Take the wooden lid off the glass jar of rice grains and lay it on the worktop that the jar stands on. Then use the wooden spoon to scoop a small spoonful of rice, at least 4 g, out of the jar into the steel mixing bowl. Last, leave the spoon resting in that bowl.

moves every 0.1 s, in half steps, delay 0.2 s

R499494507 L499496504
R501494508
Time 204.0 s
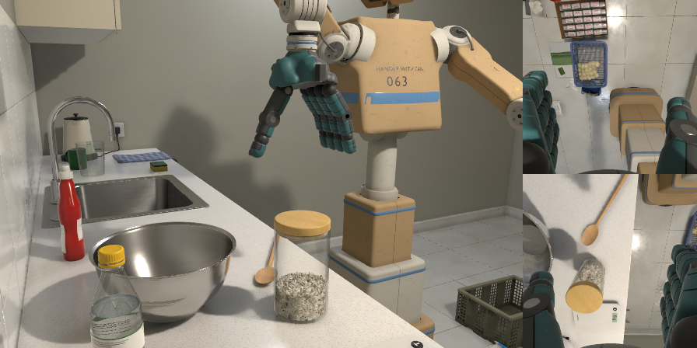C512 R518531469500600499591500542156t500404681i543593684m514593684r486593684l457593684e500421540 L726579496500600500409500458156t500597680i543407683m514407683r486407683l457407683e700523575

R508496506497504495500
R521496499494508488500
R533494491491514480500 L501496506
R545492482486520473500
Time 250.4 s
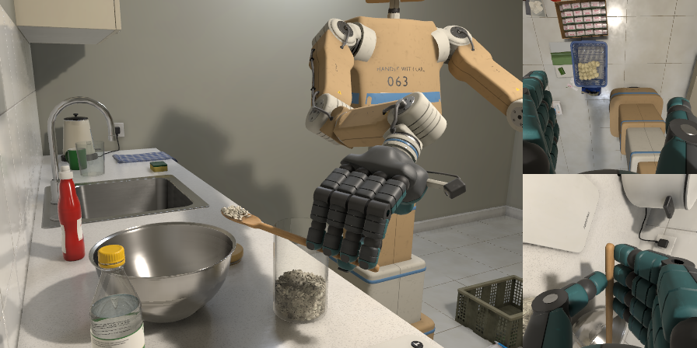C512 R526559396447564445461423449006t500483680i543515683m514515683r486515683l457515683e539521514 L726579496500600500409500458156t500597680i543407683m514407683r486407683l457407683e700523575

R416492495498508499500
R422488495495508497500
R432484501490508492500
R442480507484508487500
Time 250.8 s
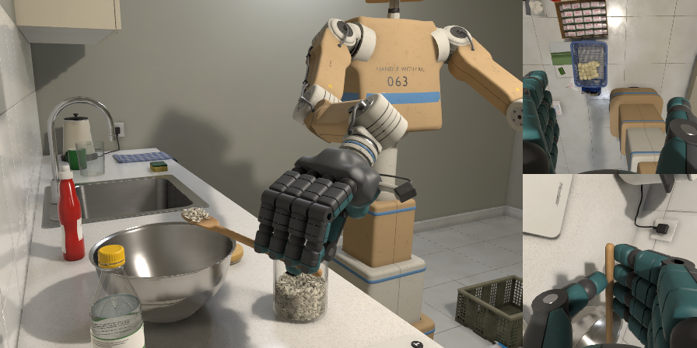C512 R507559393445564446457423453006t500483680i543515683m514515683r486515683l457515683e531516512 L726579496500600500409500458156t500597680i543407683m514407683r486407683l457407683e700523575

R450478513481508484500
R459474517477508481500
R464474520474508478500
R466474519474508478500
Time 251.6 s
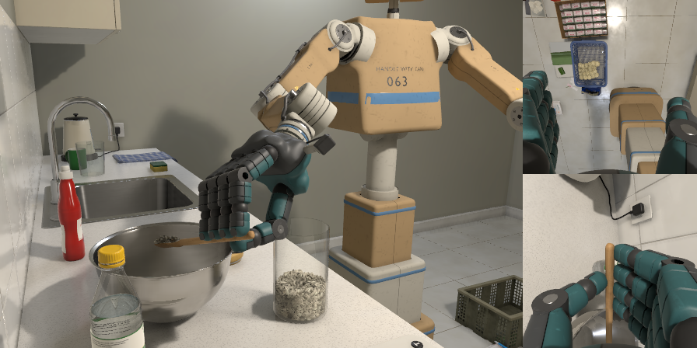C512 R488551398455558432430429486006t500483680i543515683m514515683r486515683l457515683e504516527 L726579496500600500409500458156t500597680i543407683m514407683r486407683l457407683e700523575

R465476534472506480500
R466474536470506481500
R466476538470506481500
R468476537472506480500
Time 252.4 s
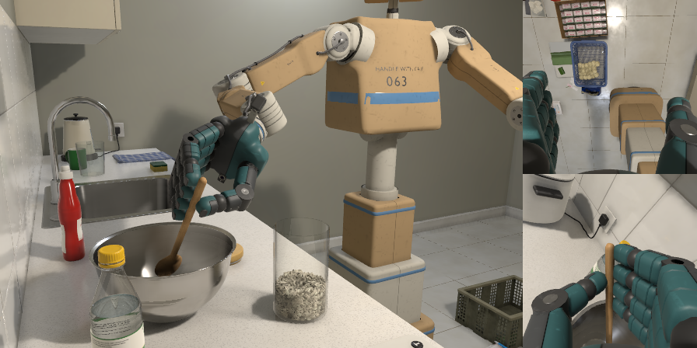C512 R473543411462537415413455519006t500483680i543515683m514515683r486515683l457515683e480508549 L726579496500600500409500458156t500597680i543407683m514407683r486407683l457407683e700523575

R497508505500502500500
R503518497507500504500
R508526490513500509500
R509532487517502510500
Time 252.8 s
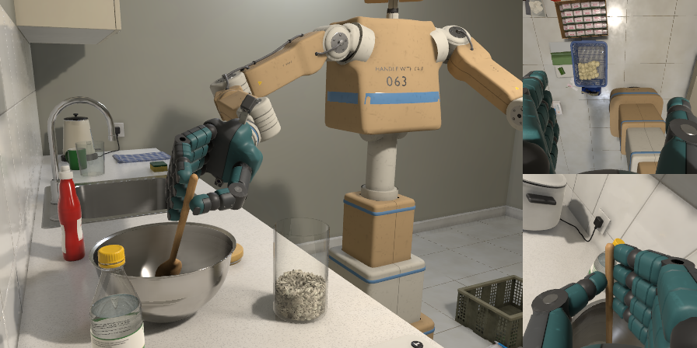C512 R472545411461537416413456521006t500483680i543515683m514515683r486515683l457515683e481510549 L726579496500600500409500458156t500597680i543407683m514407683r486407683l457407683e700523575

R513536486518502512500
R513536486518500512500
R512532489515500509500
R510524491512500507500
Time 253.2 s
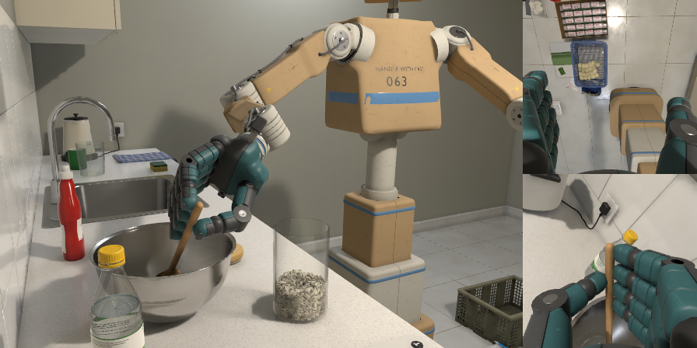C512 R475554407457544421417446515006t500483680i543515683m514515683r486515683l457515683e490517542 L726579496500600500409500458156t500597680i543407683m514407683r486407683l457407683e700523575

R505516497510500506500
R504508499507500504500
R502502501
hold
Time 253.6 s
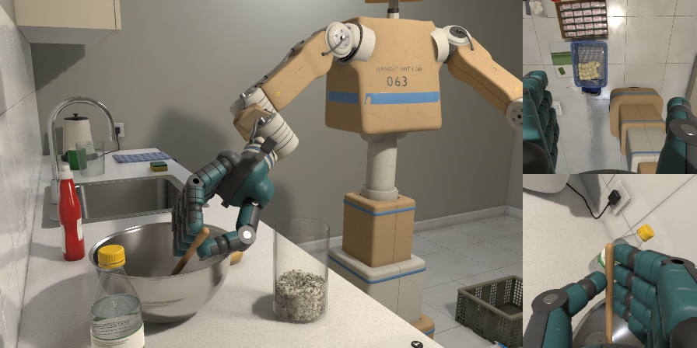C512 R476560405455548425420442510006t500483680i543515683m514515683r486515683l457515683e495520538 L726579496500600500409500458156t500597680i543407683m514407683r486407683l457407683e700523575

hold
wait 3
R499492504t500516494
hold
hold
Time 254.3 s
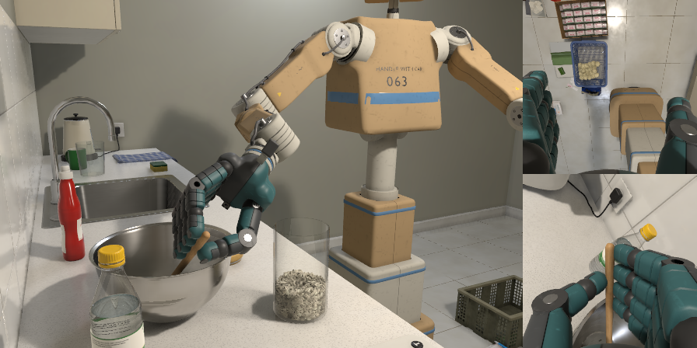C512 R476560405455549425420441510006t500483680i543515683m514515683r486515683l457515683e495520538 L726579496500600500409500458156t500597680i543407683m514407683r486407683l457407683e700523575

R501494506
hold
hold
R501498504
R501502504
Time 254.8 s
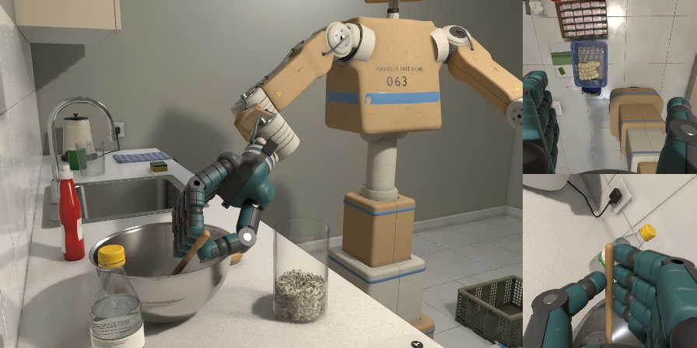C512 R476560405455549425420441510006t500482680i543514683m514514683r486514683l457514683e495520538 L726579496500600500409500458156t500597680i543407683m514407683r486407683l457407683e700523575

R501504504
R501502504
R501502504
R500502506
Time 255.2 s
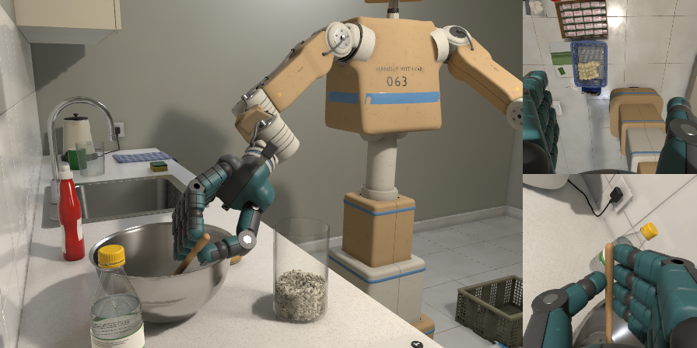C512 R476561405455549425420442510006t500482680i543514683m514514683r486514683l457514683e496520538 L726579496500600500409500458156t500597680i543407683m514407683r486407683l457407683e700523575

hold
hold
R501494504
hold
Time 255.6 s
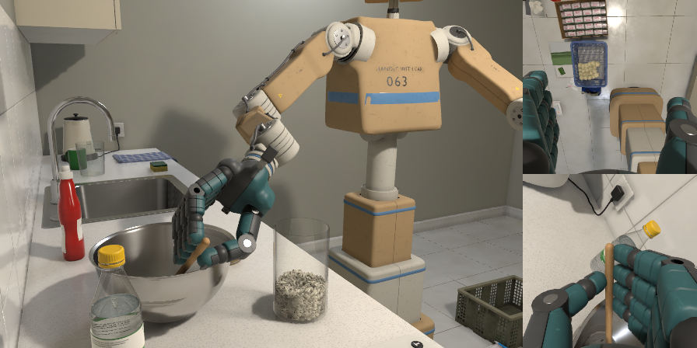C512 R476562405455549425420441510006t500482680i543514683m514514683r486514683l457514683e496521538 L726579496500600500409500458156t500597680i543407683m514407683r486407683l457407683e700523575

hold
hold
hold
Rt500512495i500493497m500493497r500493497l500493497
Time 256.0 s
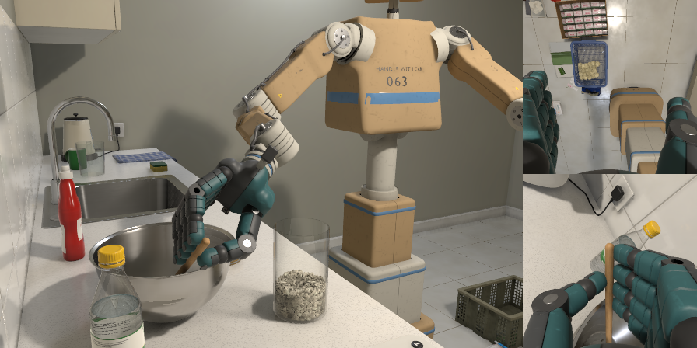C512 R476562405455549425420441510006t500482680i543514683m514514683r486514683l457514683e496521538 L726579496500600500409500458156t500597680i543407683m514407683r486407683l457407683e700523575

Rt500504499i500498499m500498499r500498499l500498499
Rt500499500i500501500m500501500r500501500l500501500
Rt500499500i500502500m500502500r500502500l500502500
Rt500498500i500502500m500502500r500502500l500502500
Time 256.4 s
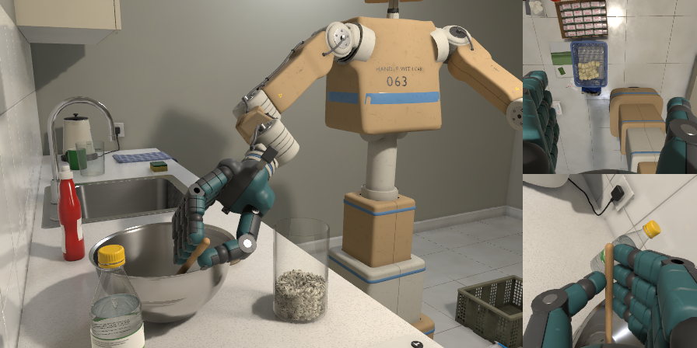C512 R476562405455549425420441510008t500481680i543515683m514515683r486515683l457515683e496521538 L726579496500600500409500458156t500597680i543407683m514407683r486407683l457407683e700523575

Rt500498500i500503500m500503500r500503500l500503500
R502492508t500494500i500506500m500506500r500506500l500506500
R505490511t500490500i500510500m500510500r500510500l500510500
R509484520
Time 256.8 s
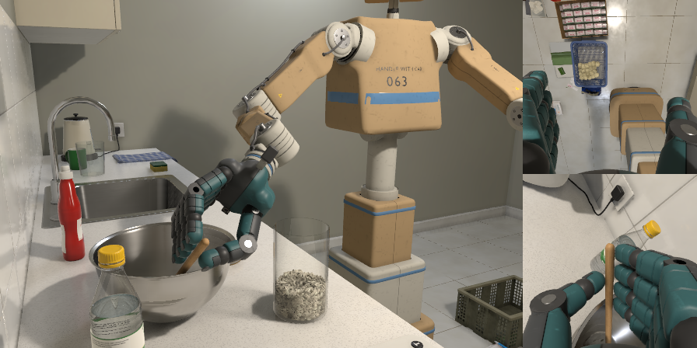C512 R476562405455549425420441510014t500479680i543519683m514519683r486519683l457519683e496521538 L726579496500600500409500458156t500597680i543407683m514407683r486407683l457407683e700523575

R516478529
R519474534
R522468536502500500500
R519454534
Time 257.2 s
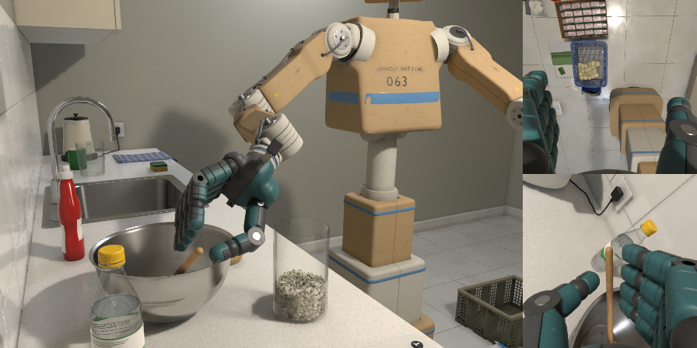C512 R479559410455548425420442510030t500471681i543527683m514527683r486527683l457527683e492520543 L726579496500600500409500458156t500597680i543407683m514407683r486407683l457407683e700523575

R519442532
R516432529
R515430527
R509444520
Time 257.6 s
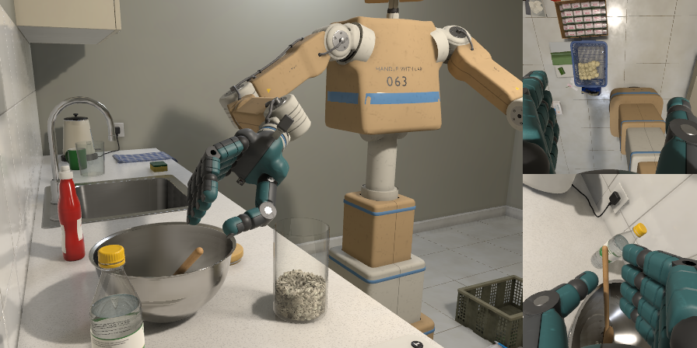C512 R483548417455549425419442510031t500470681i543527683m514527683r486527683l457527683e485513546 L726579496500600500409500458156t500597680i543407683m514407683r486407683l457407683e700523575

R506462515
R502478508
hold
hold
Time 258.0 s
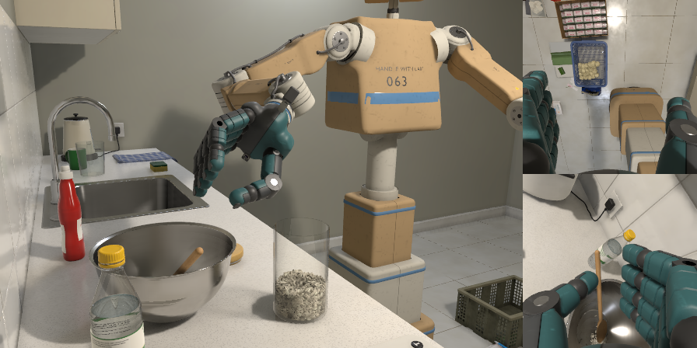C512 R485540419455549425419442510032t500470681i543527683m514527683r486527683l457527683e481507546 L726579496500600500409500458156t500597680i543407683m514407683r486407683l457407683e700523575

hold
R501494506
hold
hold
hold
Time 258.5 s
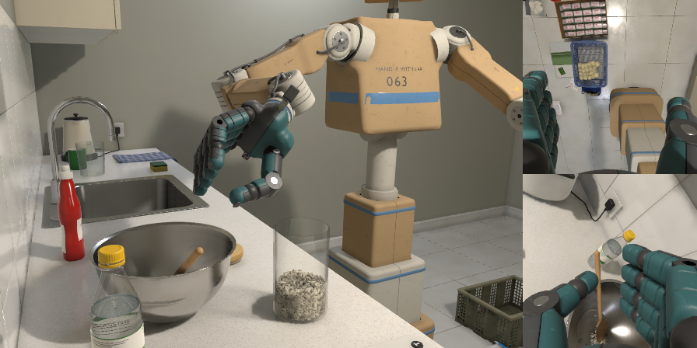C512 R485540419455549425419442510032t500470681i543527683m514527683r486527683l457527683e481507546 L726579496500600500409500458156t500597680i543407683m514407683r486407683l457407683e700523575

hold
hold
hold
hold
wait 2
